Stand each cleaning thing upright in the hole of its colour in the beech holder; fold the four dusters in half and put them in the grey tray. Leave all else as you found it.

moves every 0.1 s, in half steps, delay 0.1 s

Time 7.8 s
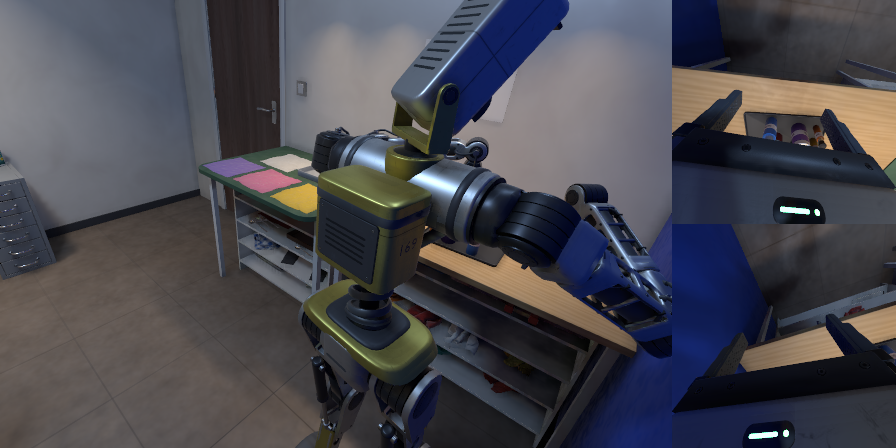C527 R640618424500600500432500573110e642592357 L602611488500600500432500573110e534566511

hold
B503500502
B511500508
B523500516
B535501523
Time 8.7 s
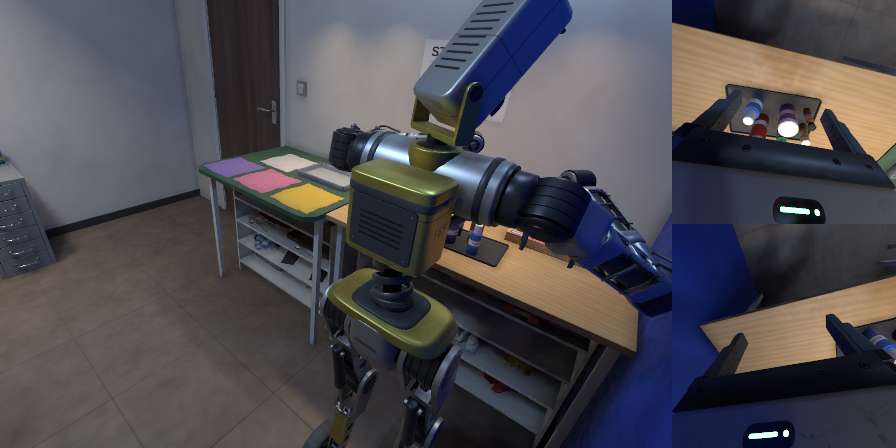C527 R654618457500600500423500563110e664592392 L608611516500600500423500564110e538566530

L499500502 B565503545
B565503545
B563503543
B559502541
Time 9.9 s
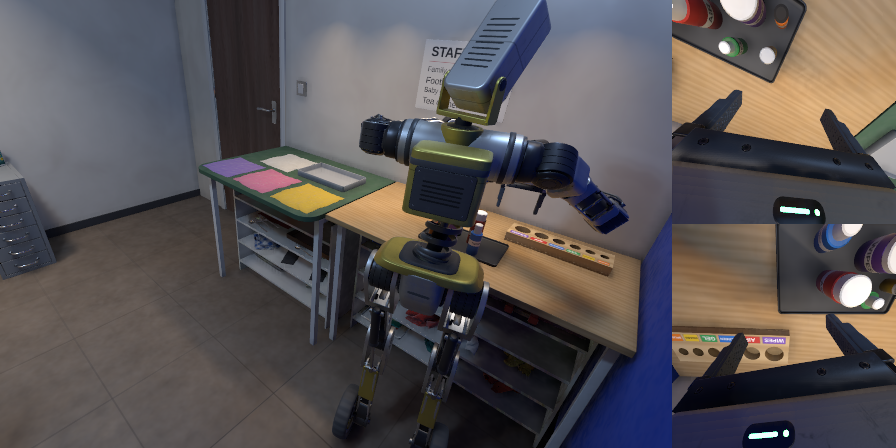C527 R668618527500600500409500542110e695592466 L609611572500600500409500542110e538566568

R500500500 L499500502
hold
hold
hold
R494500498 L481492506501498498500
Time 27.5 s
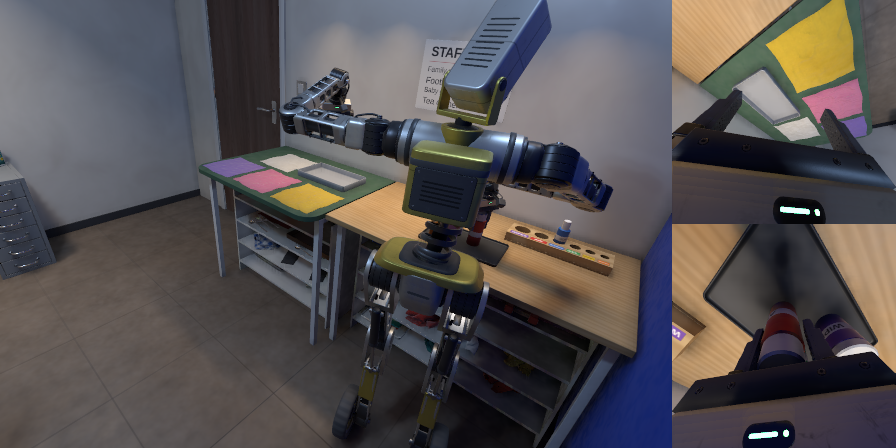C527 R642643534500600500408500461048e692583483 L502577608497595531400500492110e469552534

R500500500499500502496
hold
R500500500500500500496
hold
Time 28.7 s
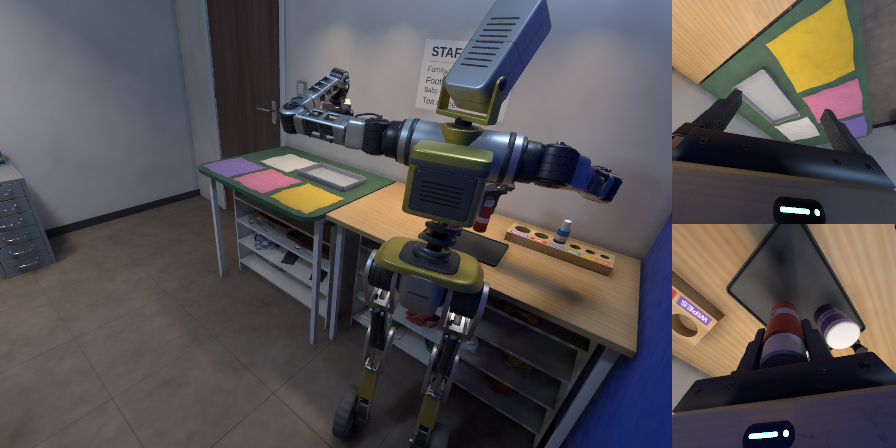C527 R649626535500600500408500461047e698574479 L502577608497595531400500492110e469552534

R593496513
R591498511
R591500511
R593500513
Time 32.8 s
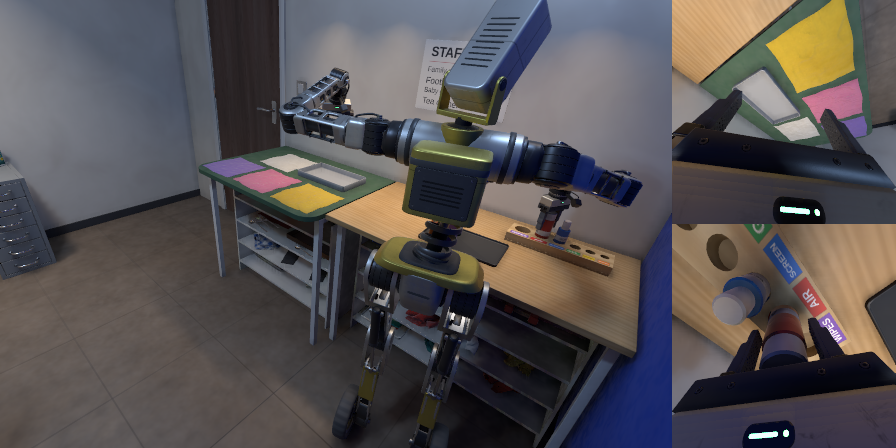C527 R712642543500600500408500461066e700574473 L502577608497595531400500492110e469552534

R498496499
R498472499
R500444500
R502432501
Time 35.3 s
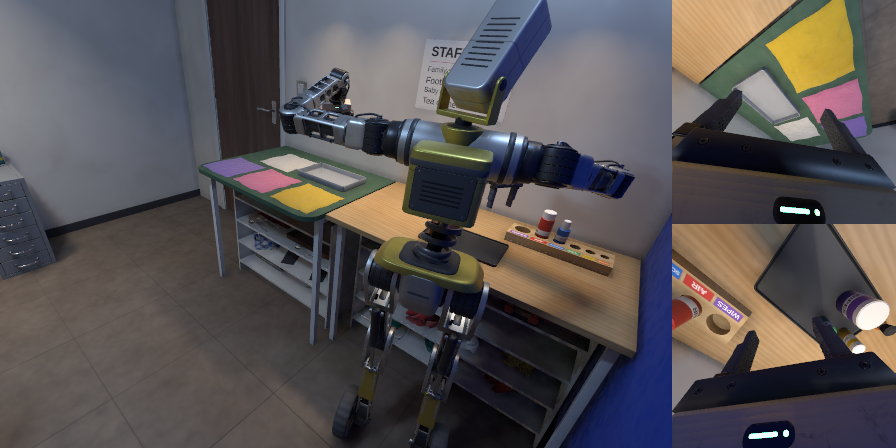C527 R653621539500600500404500473075e696572483 L502577608497595531400500492110e469552534

R407508495500506500500
R406508492500506500500
R406508492499506502500
R410514494501506503503
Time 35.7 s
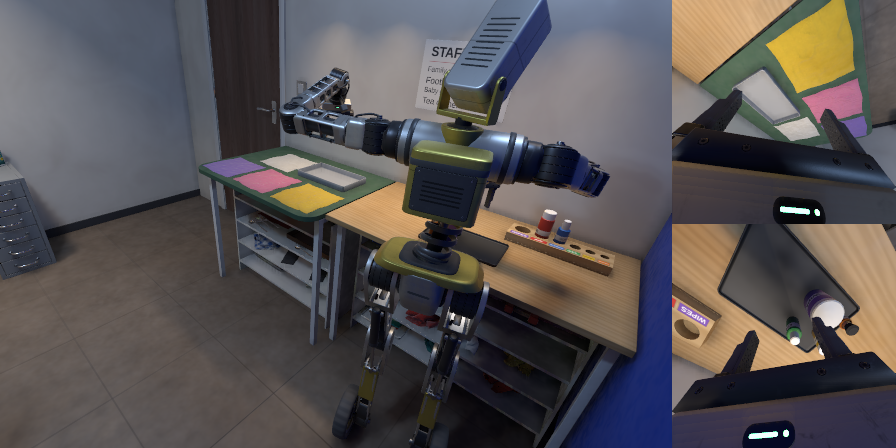C527 R632623537501600500403501477075e687577494 L502577608497595531400500492110e469552534

R430540496502506501500
R455566496500504500500
R479574498
R494570501
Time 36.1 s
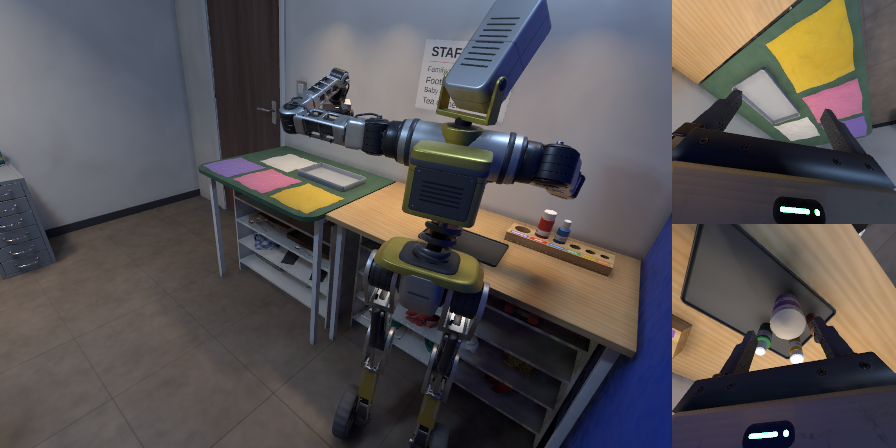C527 R619633536500600499402500481078e680584498 L502577608497595531400500492110e469552534

R500556500
R500538500
R500518500
hold
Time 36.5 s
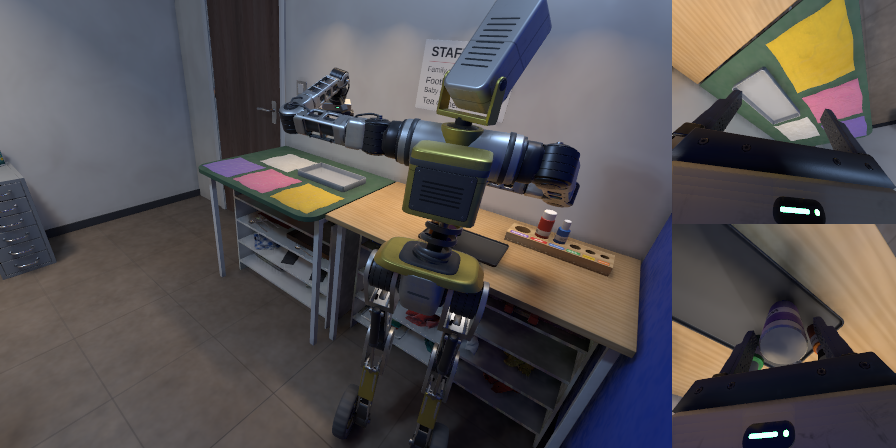C527 R619644536500600500402500481078e679588496 L502577608497595531400500492110e469552534

hold
R500500500500500500496
hold
R500500500500500500496
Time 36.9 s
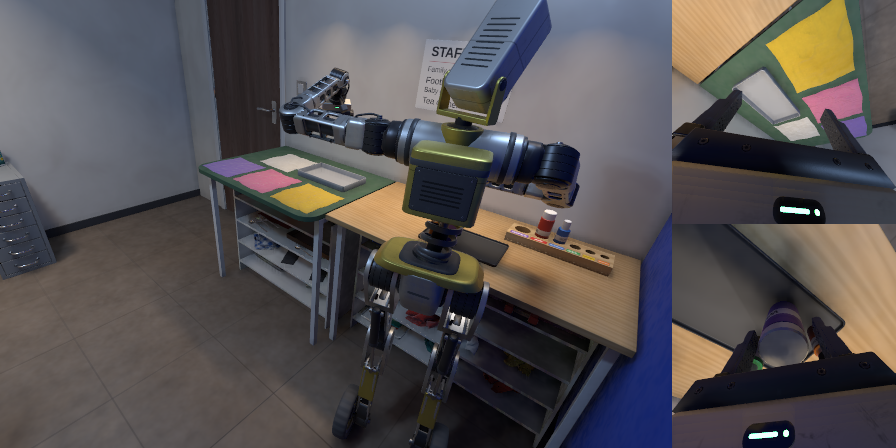C527 R619644536500600500402500481074e679588496 L502577608497595531400500492110e469552534

hold
R500500500500500500496
hold
R502500501500500500496
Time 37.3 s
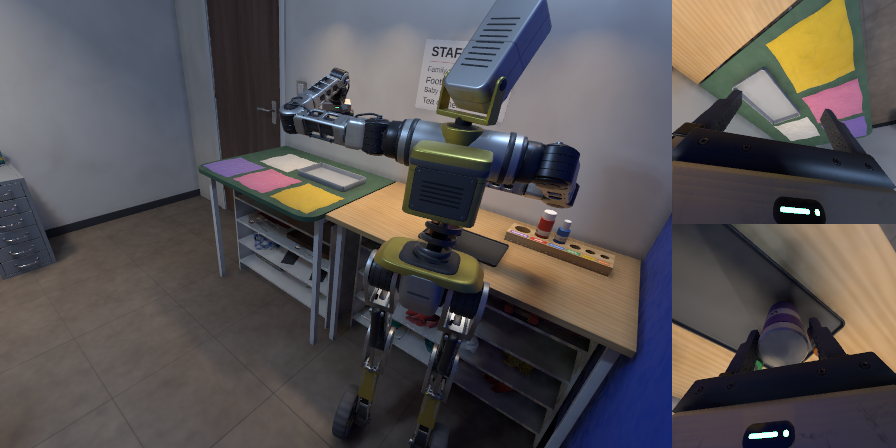C527 R619644536500600500402500480067e679588496 L502577608497595531400500492110e469552534

hold
R500500500500500500496
hold
R500500500500500500496
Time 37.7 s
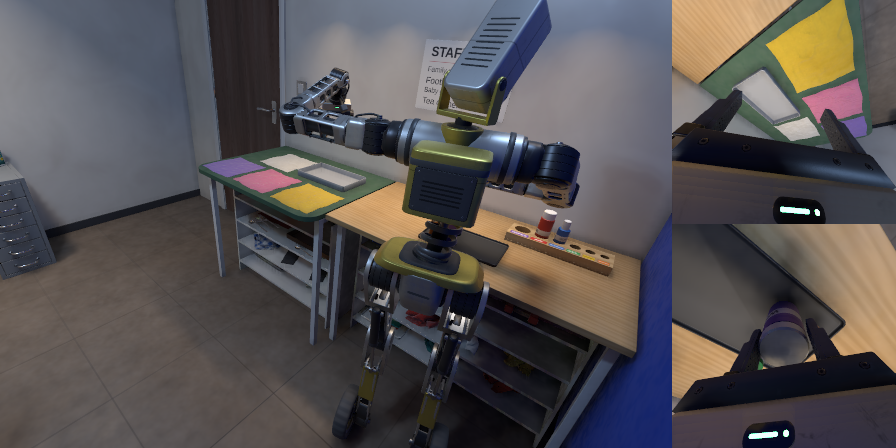C527 R619644536500600500402500480059e679588496 L502577608497595531400500492110e469552534

hold
R500500500500500500496
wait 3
R500478500e505484506
R501454498
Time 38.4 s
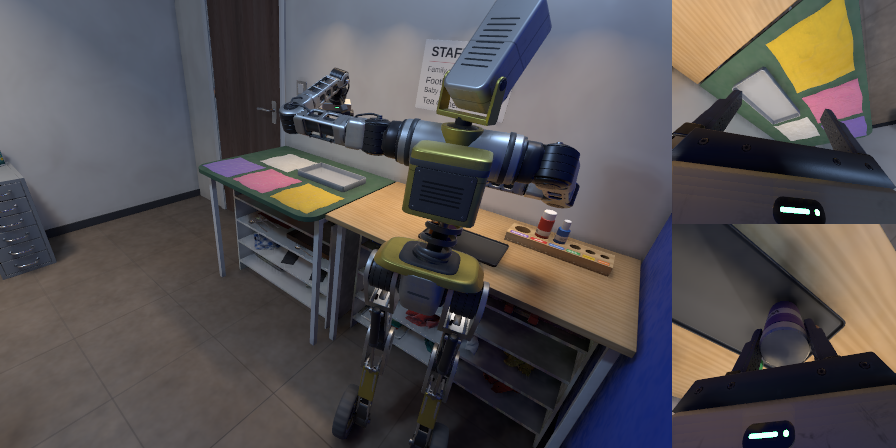C527 R619643536500600500402500481056e679587497 L502577608497595531400500492110e469552534

R504434498
R512424496
R541442489500498500500
R567468483500496500500
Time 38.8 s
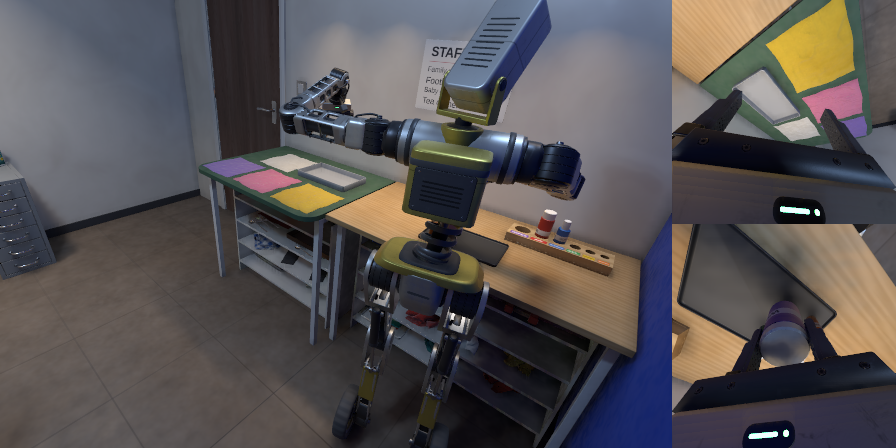C527 R623629535500600500402500480056e684580496 L502577608497595531400500492110e469552534

R582488479500496500500
R586496481500494500500
R586500491500494500500
R587500504500494500500
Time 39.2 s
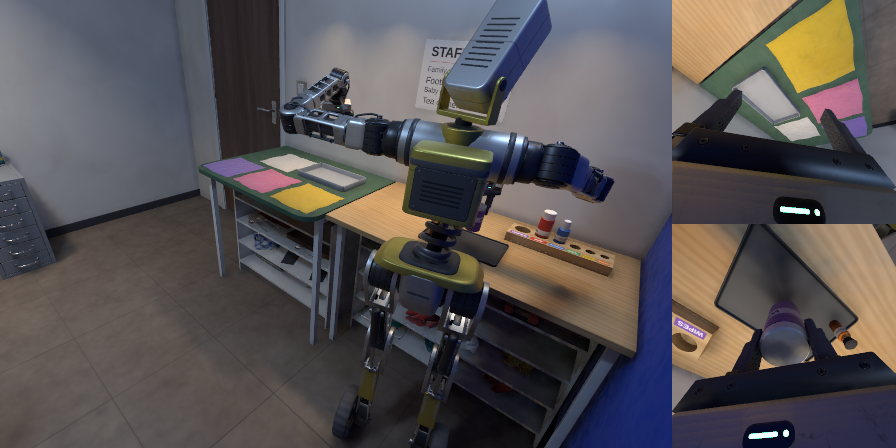C527 R641627531499600500403500476056e695577483 L502577608497595531400500492110e469552534

R586500515501494498500
R584500526501494498500
R582500532498494499500e514480483
R582500536500494500500e510480490
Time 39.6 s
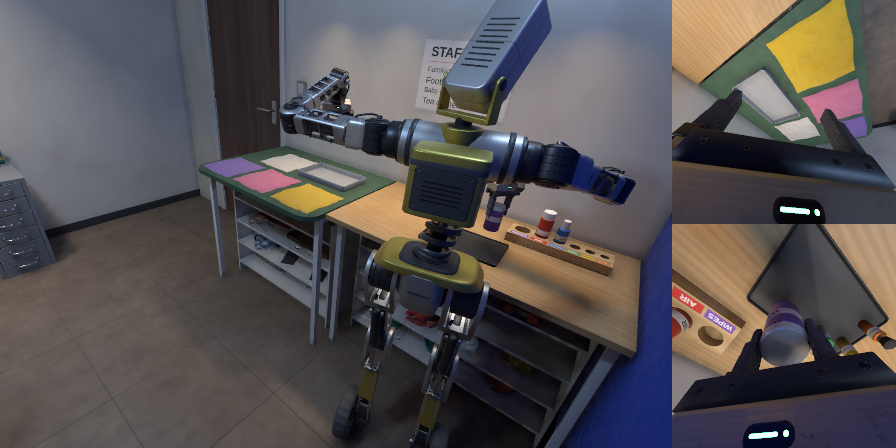C527 R660627536500600500404500471056e700573476 L502577608497595531400500492110e469552534

R581500538501494498500
R582498536501494498500
R580498535500494500500
R579498537500492500500
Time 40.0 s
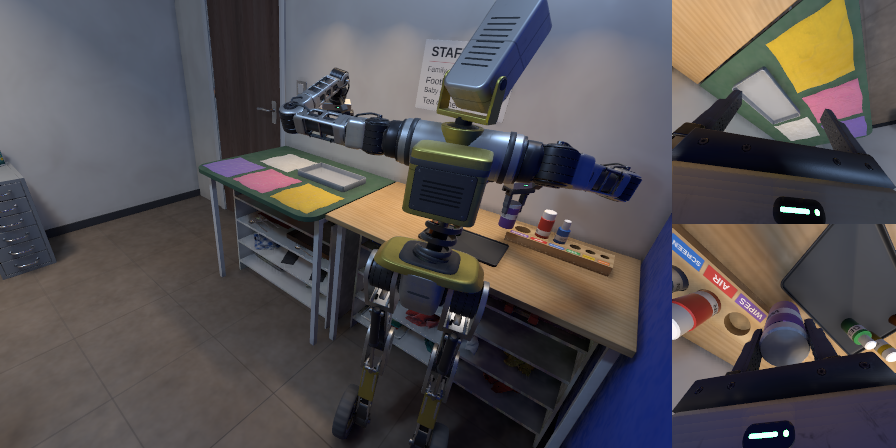C527 R678627544500600500406500467056e700571475 L502577608497595531400500492110e469552534

R579500537501492498500
R577500536501494498500
R566510531501494498500
R552522523
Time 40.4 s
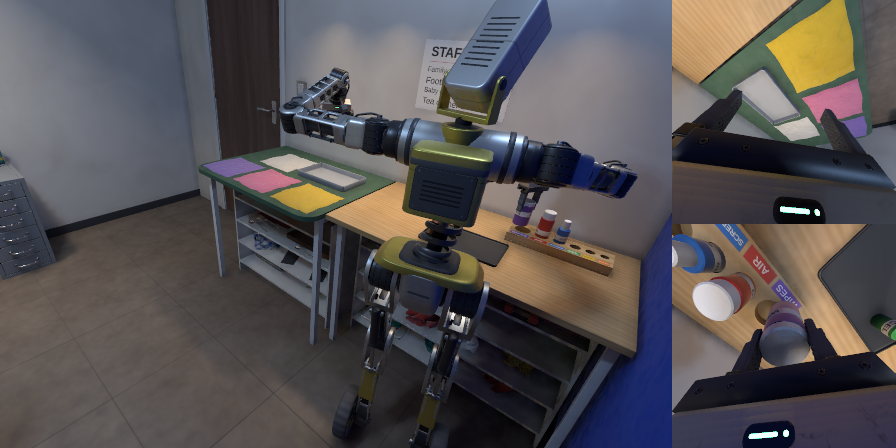C527 R695628552500600500407500462056e699570480 L502577608497595531400500492110e469552534

R530528513500498500500
R511528505
R502518501
hold
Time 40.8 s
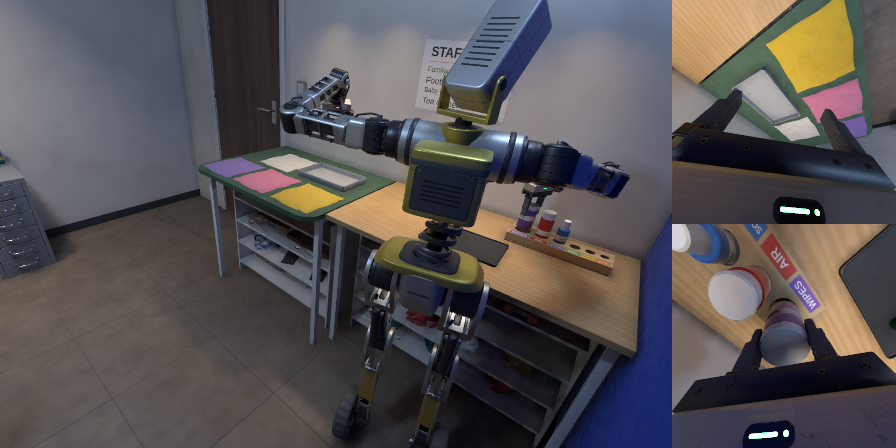C527 R699634553500600500408500461056e697572482 L502577608497595531400500492110e469552534

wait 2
R500502500
R502508501
R502510501
R500510500
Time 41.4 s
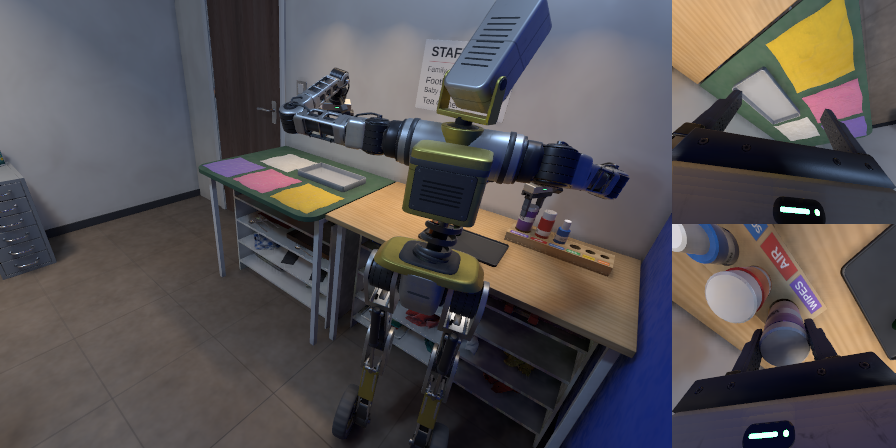C527 R699635554500600500408500461056e697573482 L502577608497595531400500492110e469552534

R500510500
R500512500
R499512502
R499510502
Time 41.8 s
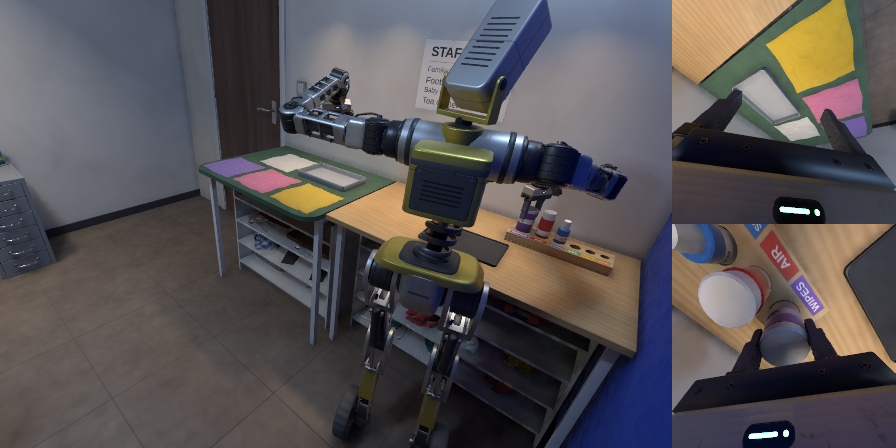C527 R699637554500600500408500461056e696574482 L502577608497595531400500492110e469552534

R500508500
R501510498
R500510500
R500510500
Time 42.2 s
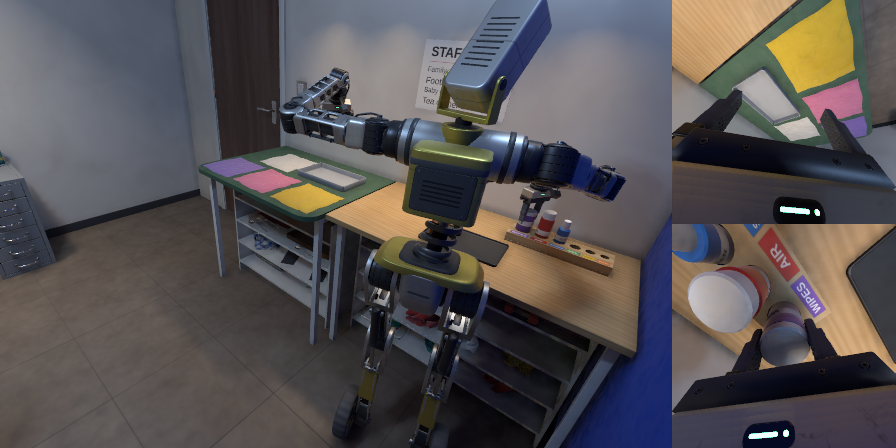C527 R699640554500600500408500461056e696575482 L502577608497595531400500492110e469552534

R500510500
R500512500
R500510500
R500508500
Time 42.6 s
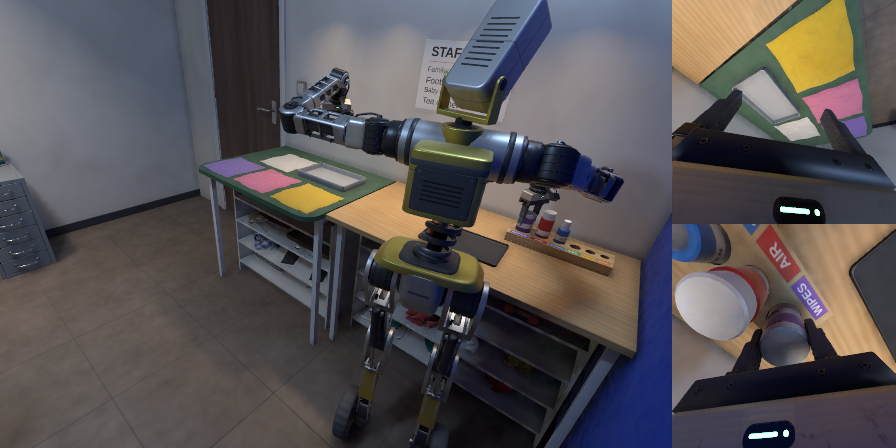C527 R699642554500600500408500461056e695576482 L502577608497595531400500492110e469552534

R500506500
hold
R500500500
hold
R500500500500500500518
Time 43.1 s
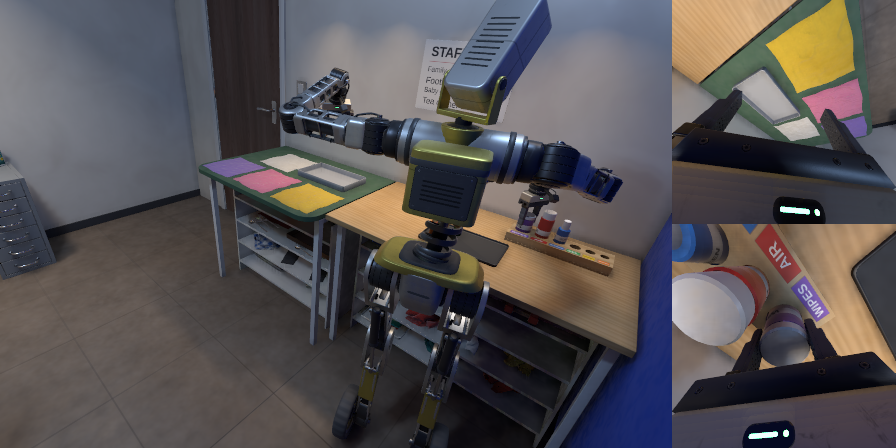C527 R699643554500600500408500461056e695576483 L502577608497595531400500492110e469552534

hold
hold
hold
R500496500
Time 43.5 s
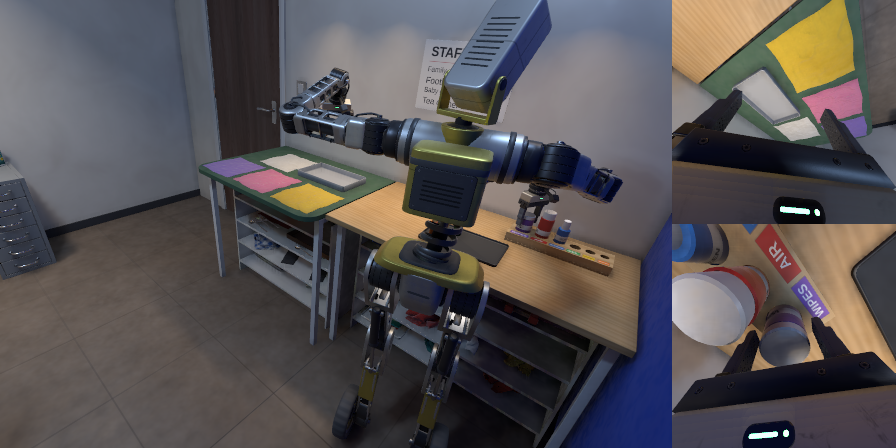C527 R699643554500600500408500461074e695576483 L502577608497595531400500492110e469552534

R500472500
R500444500e512472496
R500432500e513466495
R500438500
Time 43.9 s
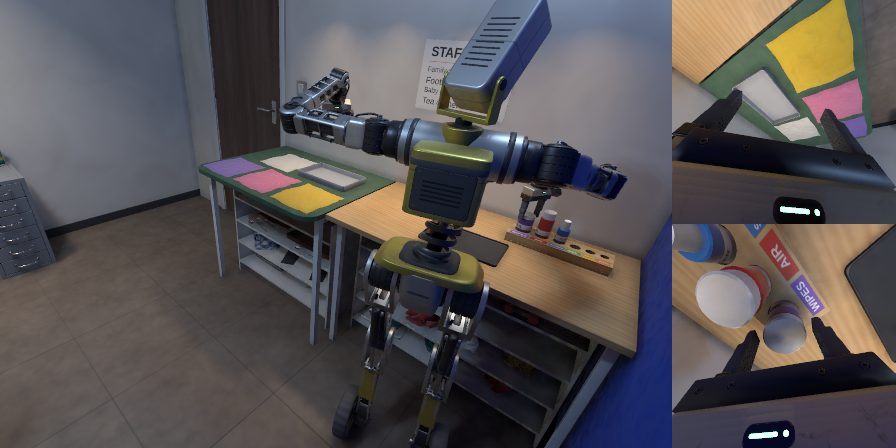C527 R699633554500600500408500461074e697571482 L502577608497595531400500492110e469552534

R500462500
hold
hold
R500500500
R496500499
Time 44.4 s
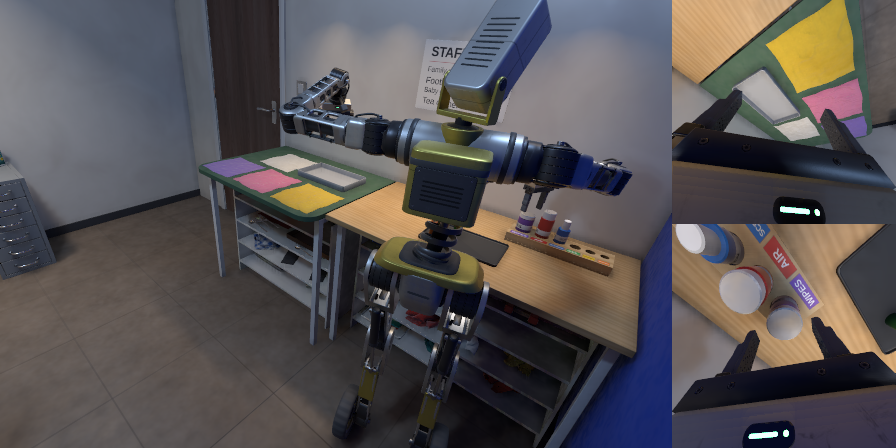C527 R699628554500600500408500461074e698569481 L502577608497595531400500492110e469552534

R479500498
R458498498500500500497
R433498498
R417496497500500500497
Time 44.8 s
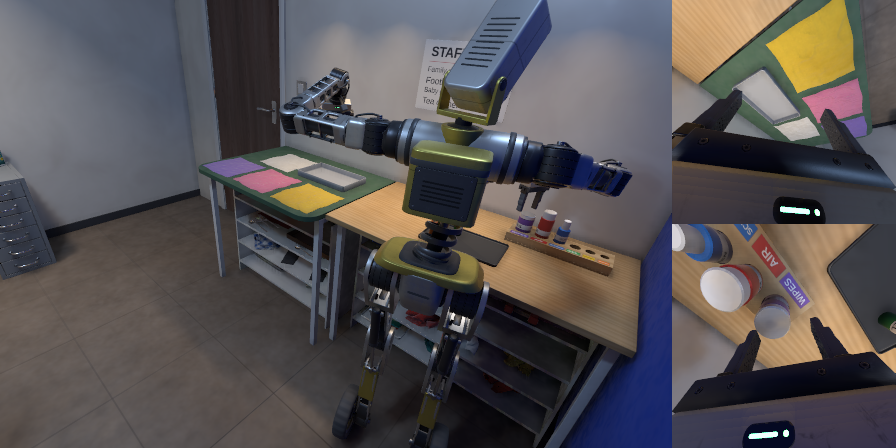C527 R690628553500600500408500461071e698570481 L502577608497595531400500492110e469552534

R411496495
R410498494
R409498496e488500521
R409496496500498500496e484500528
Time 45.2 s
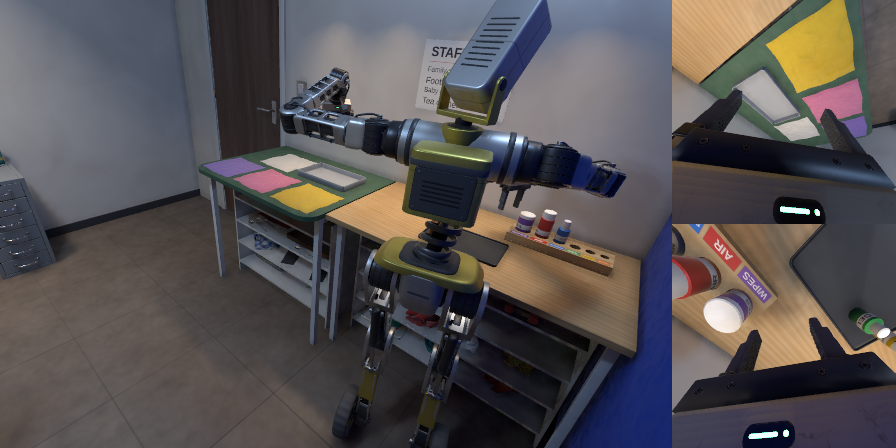C527 R670627552500600500408500461068e696572485 L502577608497595531400500492110e469552534

R409496496
R411498495499500502497
R411498495
R411498495
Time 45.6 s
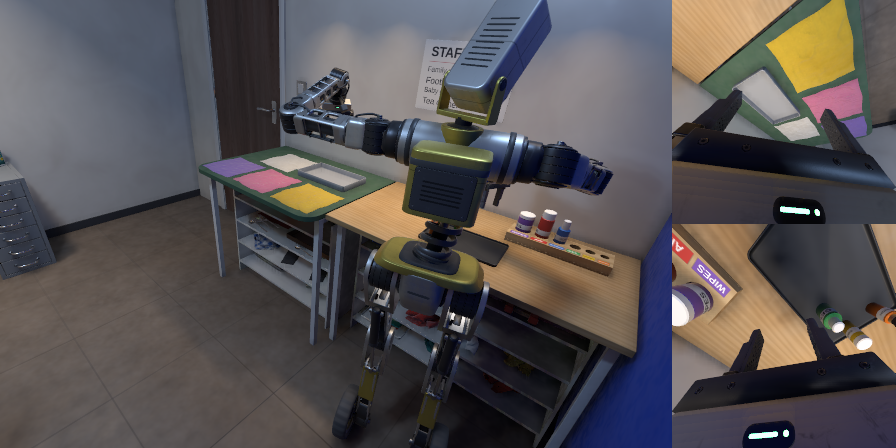C527 R651627551500600500408500461061e690573491 L502577608497595531400500492110e469552534

R411500495
R416508496500500500497
R439538497
R467568499
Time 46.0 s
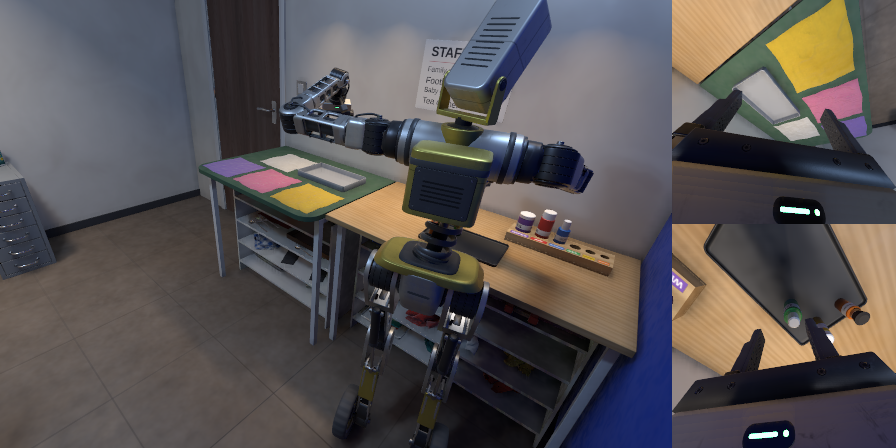C527 R633630551501600500408500461058e683577498 L502577608497595531400500492110e469552534

R487576498e487528498
R497568498
R500552500
R500536500
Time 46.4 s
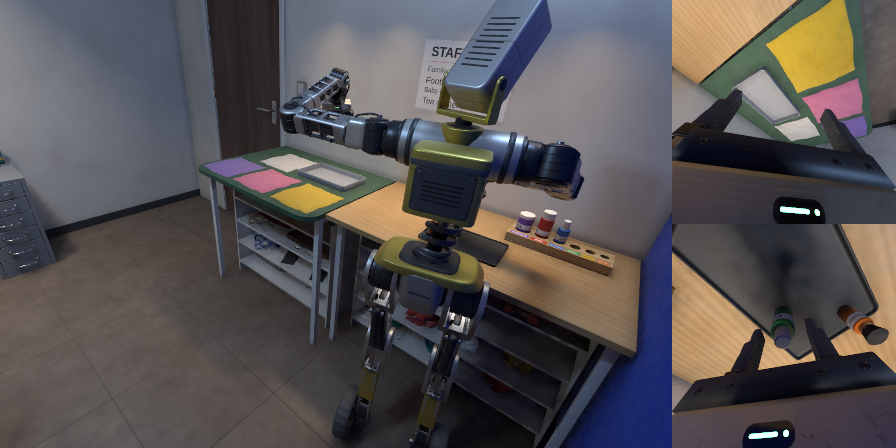C527 R632645550500600500408500461058e680583498 L502577608497595531400500492110e469552534

R502518501
hold
hold
R500498500500500500496
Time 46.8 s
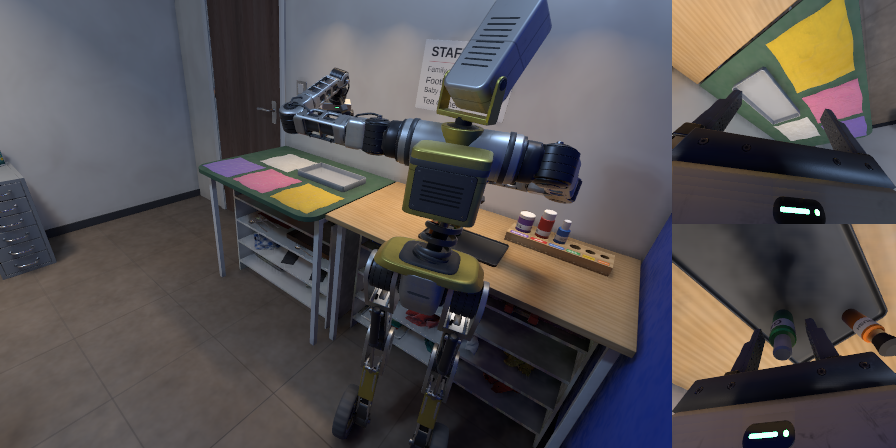C527 R632647551500600500408500461058e680584497 L502577608497595531400500492110e469552534

hold
R500500500500500500496
hold
R500500500500500500496
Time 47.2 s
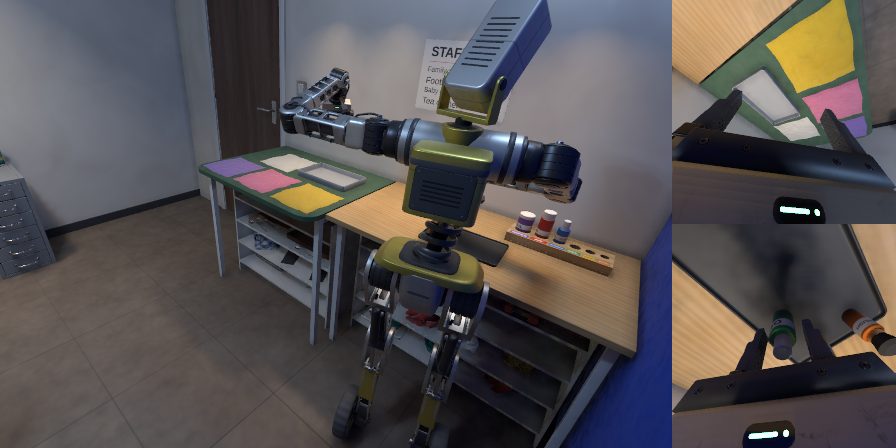C527 R632647551500600500408500461050e680584497 L502577608497595531400500492110e469552534

hold
R500500500500500500496
hold
R500500500500500500496
